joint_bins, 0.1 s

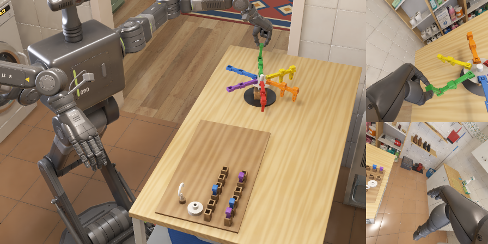R joints -14 135 31 114 107 -55 49, 431 -256 378, 0 0 -100, 100 0 0, 96, tips 15 -12 123, 21 106 124, 4 106 125, -13 107 122, -28 104 102. L joints 101 117 -93 78 81 -61 5, 180 790 177, -3 -2 -100, -72 -69 3, 5, tips 15 -32 124, 16 -59 126, 7 -45 63, -10 -43 56, -22 -42 51. Torso joints 373. Base. Camera 1416 -774 1352, -58 51 -63, 68 73 -3

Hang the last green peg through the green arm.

128 128 128 128 128 128 128 255 128 128 128 128 128 128 128 128 128 128 128 128 128 128 128 128 128 123 128 128 132 129 0 128 128 128 128 128 128 128 128 128 128 128 128 128 128 128 128 128 128 128
